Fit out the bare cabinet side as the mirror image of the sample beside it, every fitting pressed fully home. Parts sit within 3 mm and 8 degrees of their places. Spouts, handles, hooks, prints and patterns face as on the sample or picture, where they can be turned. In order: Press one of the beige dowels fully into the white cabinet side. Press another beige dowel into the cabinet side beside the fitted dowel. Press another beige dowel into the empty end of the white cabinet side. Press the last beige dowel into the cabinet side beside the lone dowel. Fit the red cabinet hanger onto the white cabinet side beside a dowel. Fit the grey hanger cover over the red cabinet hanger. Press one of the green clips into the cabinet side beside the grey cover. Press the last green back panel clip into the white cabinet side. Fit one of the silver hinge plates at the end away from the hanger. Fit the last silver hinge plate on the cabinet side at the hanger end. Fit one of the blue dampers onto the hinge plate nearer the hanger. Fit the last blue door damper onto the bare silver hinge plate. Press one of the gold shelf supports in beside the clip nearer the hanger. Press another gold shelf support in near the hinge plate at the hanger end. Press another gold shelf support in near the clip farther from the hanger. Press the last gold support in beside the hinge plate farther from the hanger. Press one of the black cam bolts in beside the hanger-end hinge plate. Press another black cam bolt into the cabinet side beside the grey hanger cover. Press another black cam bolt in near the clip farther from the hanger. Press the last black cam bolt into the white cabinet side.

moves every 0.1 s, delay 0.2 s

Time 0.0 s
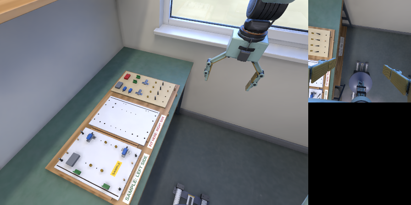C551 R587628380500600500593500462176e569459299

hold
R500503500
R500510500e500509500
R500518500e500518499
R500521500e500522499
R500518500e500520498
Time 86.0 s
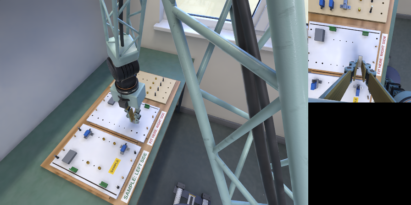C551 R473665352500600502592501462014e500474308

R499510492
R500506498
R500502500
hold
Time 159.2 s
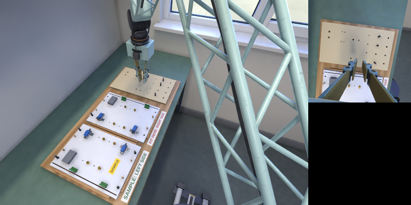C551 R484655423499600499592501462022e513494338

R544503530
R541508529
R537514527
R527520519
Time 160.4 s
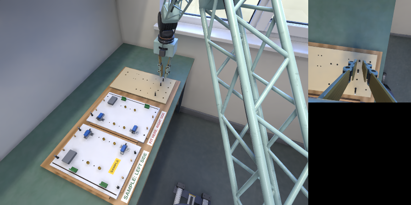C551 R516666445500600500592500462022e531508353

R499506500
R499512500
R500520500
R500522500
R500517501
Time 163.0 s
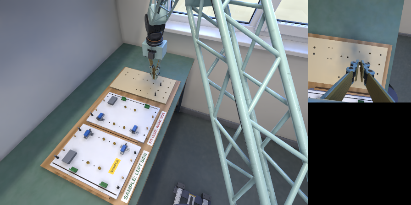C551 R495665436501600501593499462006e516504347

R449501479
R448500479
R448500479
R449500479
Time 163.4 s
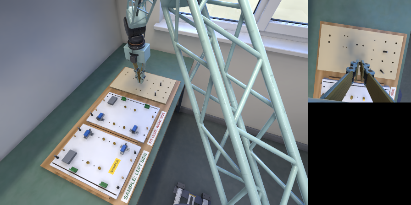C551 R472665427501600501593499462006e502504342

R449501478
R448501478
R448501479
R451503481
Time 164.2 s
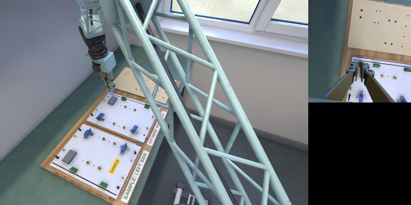C551 R428667409502600500593499462006e477509332

R498506499
hold
hold
hold
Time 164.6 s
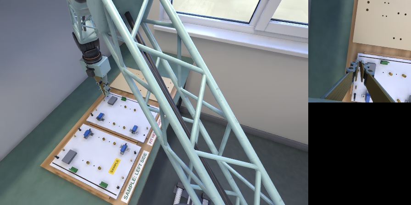C551 R424670408500600500593500462006e476510333

R500503500
R500507500
R500508500
R500507500
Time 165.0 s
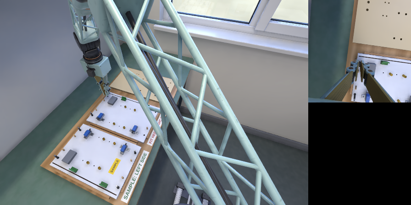C551 R424671408500600500593500462006e475511333

R500509500
R500512500
R500513500
R501514500
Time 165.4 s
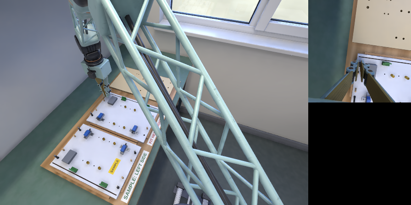C551 R425675408500600500593500462006e475513334

R501518500
R500520500
R500517500
R500511499
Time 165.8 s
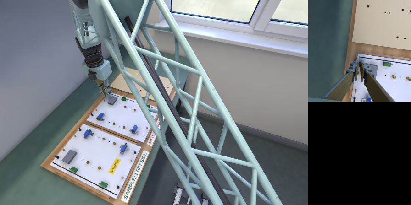C551 R424676408500600500593500462006e474514335

R501505499
R501500500
R501499500
hold
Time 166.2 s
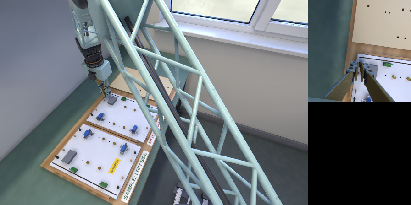C551 R425676408500600501593500462006e475513334

hold
R500499499500500500516
hold
hold
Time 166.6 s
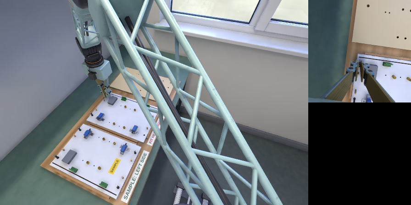C551 R425676408500600501593500462006e475513334

R500499500
hold
hold
R500496500
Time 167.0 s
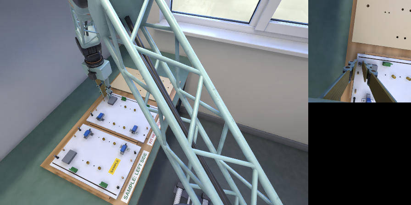C551 R425675408500600500593500462022e475513334

R500489500
R502477500
R504464501
R514460505
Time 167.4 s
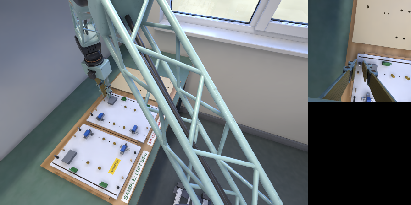C551 R425672407500600500593500462022e476510332

R530467509
R543480513
R549489515
R550496515
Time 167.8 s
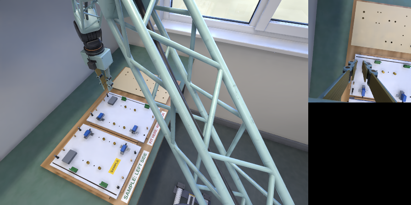C551 R434657410500600501593501462022e486500330

R551499515
R551499515
R550500516
R550501515
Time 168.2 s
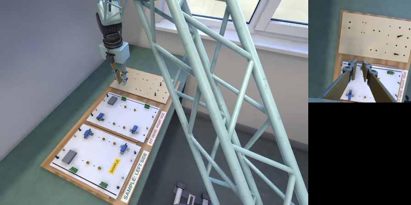C551 R453655416499600500593501462022e496497333

R551501515
R551500515
R551500515
R550501515
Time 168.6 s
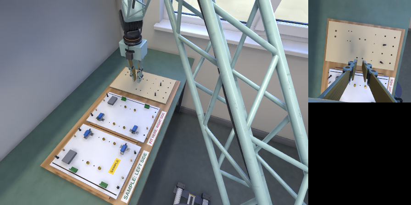C551 R479655424499600500593501462022e512495338

R550502515
R547507514
R541514512
R528520509
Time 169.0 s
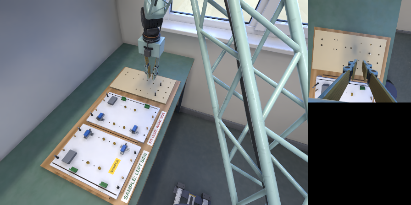C551 R501656430499600500593501462022e524496343

R513522504
R502517501
R499510500
R499504500
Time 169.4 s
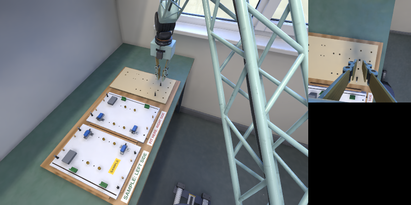C551 R511664433499600500593501462022e528501347

hold
hold
R500505500
R500512500
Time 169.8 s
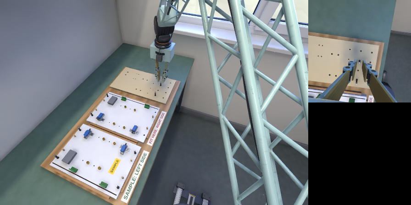C551 R511666433500600500593500462022e528501348

R500519500
R500522500
R500518500
R500510500
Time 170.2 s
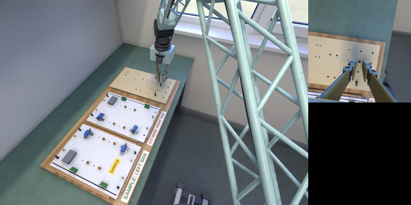C551 R511672433500600500593500462022e527506351

R500502499
hold
hold
R500500500
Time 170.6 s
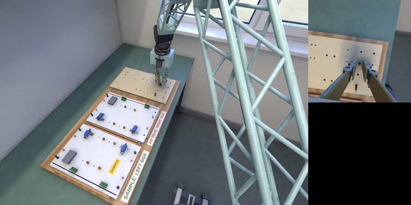C551 R511676433500600500593500462022e527507352

R500500500500500500478
hold
hold
hold
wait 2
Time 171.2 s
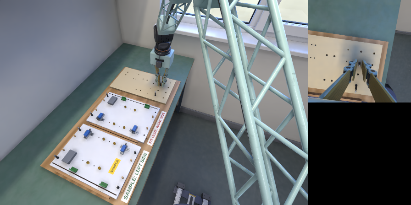C551 R511676433500600500593500462007e527507351

R500499500
R500493500
R499485498
R497478484
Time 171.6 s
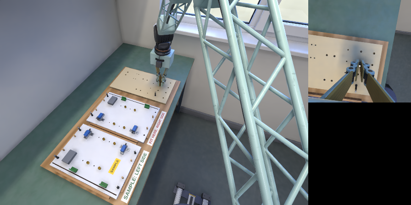C551 R511675433500600500593500462006e527506351

R495476469
R493481456
R491490449
R491498447
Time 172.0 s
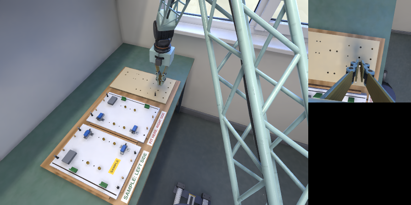C551 R509666424500600502593501462006e526494341

R492500446
R491501447
R491501447
R492504450
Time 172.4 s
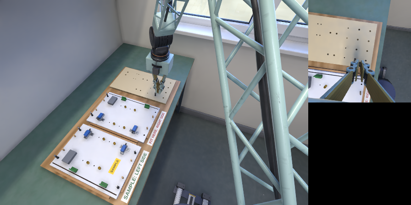C551 R505665400500600503593501462006e523484330

R493507455
R495510467
R497512479
R499511491
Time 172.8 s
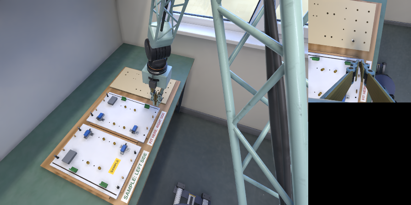C551 R502667380500600502593501462006e519479323

R499506498
R500502500
hold
hold
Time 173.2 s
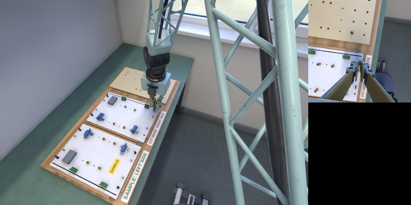C551 R501670376500600500593500462006e518481325

hold
R500503500
R500506500
R500507500
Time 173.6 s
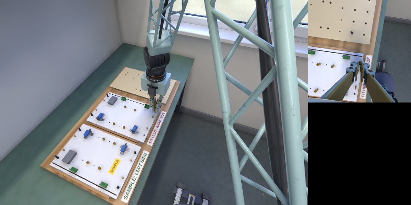C551 R501671376500600500593500462006e518481325

R500507500
R500509500
R500511500
R500511500
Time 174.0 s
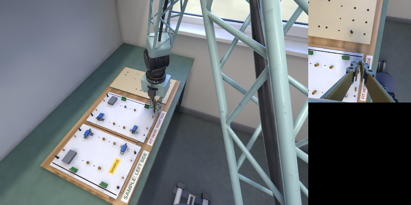C551 R501674376500600500593500462006e517483328

R500511500
R500514500
R500516500
R500513500
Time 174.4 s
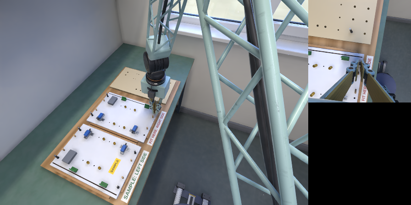C551 R501676376500600501593500462006e517484329

R500509500
R500504500
R500500500
R500499500500501500500
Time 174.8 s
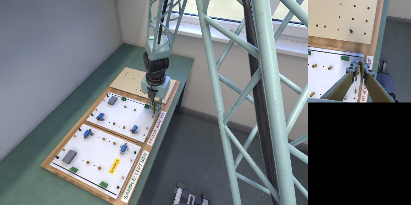C551 R501676376500600500593500462006e517484329

hold
hold
R500499500500500500516
hold
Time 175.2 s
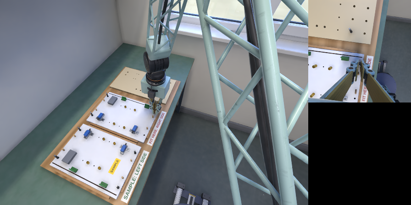C551 R501676376500600500592500462006e517484329

hold
hold
hold
hold
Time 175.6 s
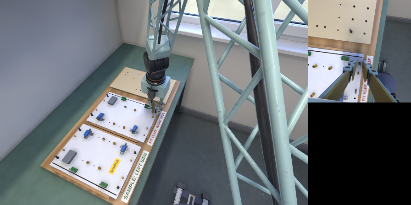C551 R501676376500600500592500461022e517484328

R500496500
R500490500
R500480502
R500470508
R500469519
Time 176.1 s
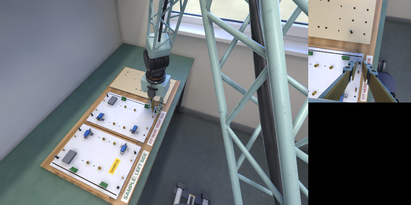C551 R501671376500600501592500461022e518481325

R500477535
R500489545
R500496549
R500502547
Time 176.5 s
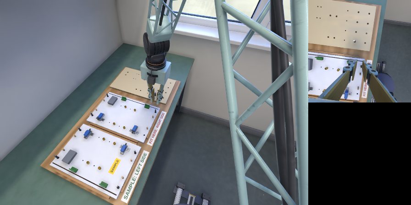C551 R501660390500600500592500461022e521479324

R500507542
R500511532
R500513520
R500511510
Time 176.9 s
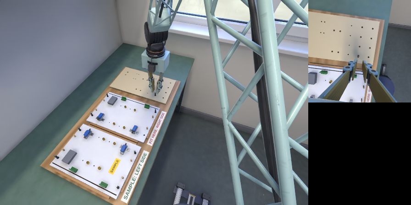C551 R501662407500600498592499461022e521488334

R500507504
R499503501
hold
R500501500
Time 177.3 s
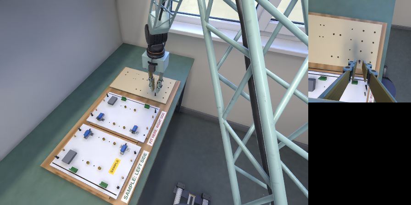C551 R501666410500600500592500461022e521491337

hold
hold
R500505499
R500512499
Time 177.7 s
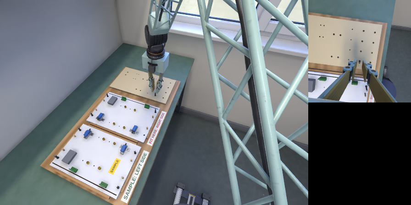C551 R501666410500600500592500461022e521491337

R500519500
R500522500
R500518500
R500510500
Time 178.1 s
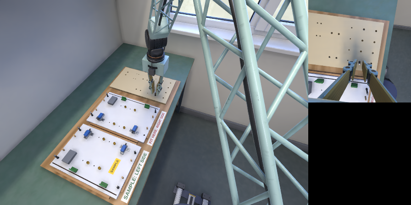C551 R501673410500600500592500461022e520495340

R500503500
hold
hold
R500500500500499500478
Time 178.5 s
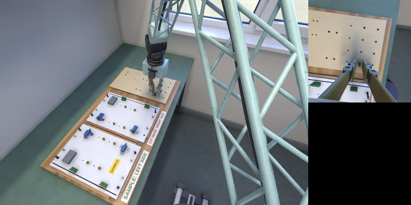C551 R501676410500600500592500461022e520497342

hold
hold
hold
hold
hold
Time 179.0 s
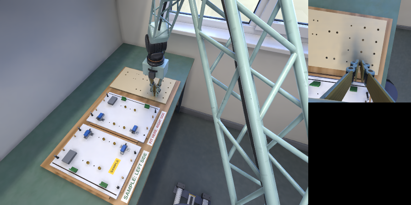C551 R501676410500600500593500462006e520497342

R500499500
R500492499
R499484497
R496477483
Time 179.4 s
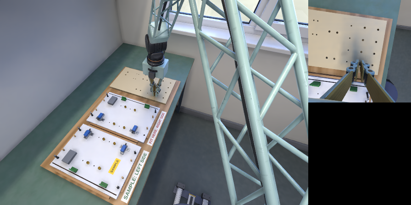C551 R501675410500600500593500462006e520496341

R493476468
R491482455
R490491449
R488498446
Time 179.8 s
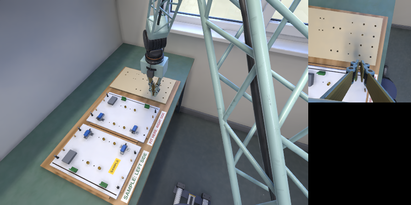C551 R499665398500600502593501462006e519485330

R488499446
R489501446
R489500446
R489500446
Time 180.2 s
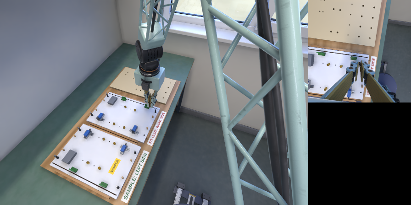C551 R494665377500600503593501462006e515478321

R489501446
R489504449
R490507454
R493511466
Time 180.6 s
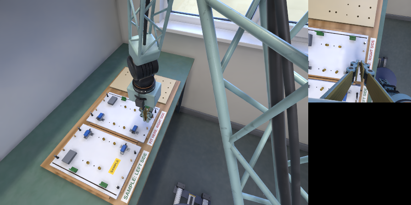C551 R489665353500600503593501462006e510472311

R496513478
R499511490
R499506498
R500502500
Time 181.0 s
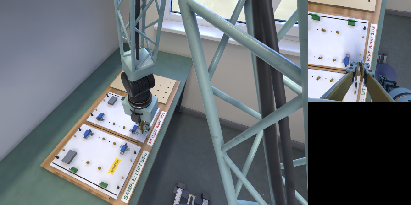C551 R486670339500600501593500462006e503472308

R500501500
hold
hold
R500503501
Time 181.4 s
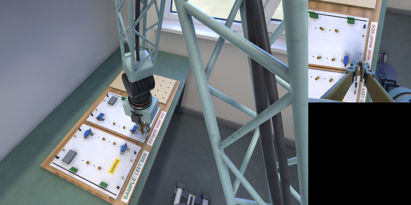C551 R486670339500600500593500462006e503473309

R499506501
R499507501
R500507500500501500500
R501509500
R500511500
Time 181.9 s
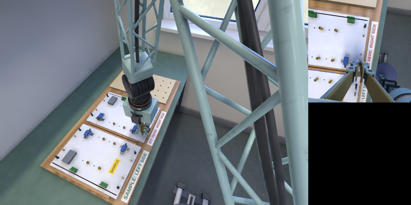C551 R486673340500600500593500462006e502475311

R500510500
R500510500
R500512500
R500513500
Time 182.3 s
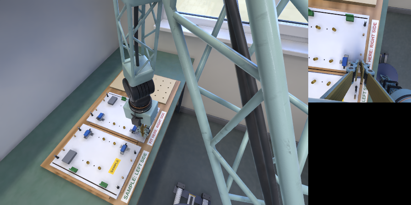C551 R486676340500600501592500461006e501477313

R500511500
R500508500
R500504500
R500501500
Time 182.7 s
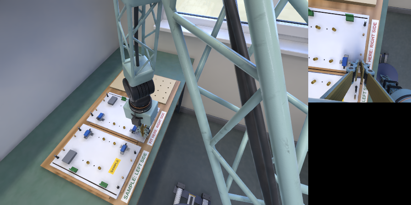C551 R486676340500600501592500461006e501477313

R500500500
hold
hold
R500500500500500501524
